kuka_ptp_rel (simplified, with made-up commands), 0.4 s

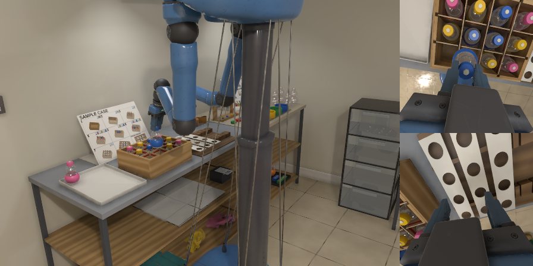R joints 10 12 87 0 -99 0, 505 -292 151, 0 0 -100, -17 -98 0, 68. L joints -30 -2 118 -8 -103 27, 422 53 237, 27 1 -96, 0 -100 -1, 29. Torso joints 845. Base. Camera -754 1197 740, 58 -75 -32, -79 -61 -3

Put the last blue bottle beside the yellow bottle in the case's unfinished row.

L: PTP_REL {A1 -1.98, A2 0.51, A3 -0.81, A4 -0.47, A5 0.04, A6 1.84}
L: GRIP(27.0)
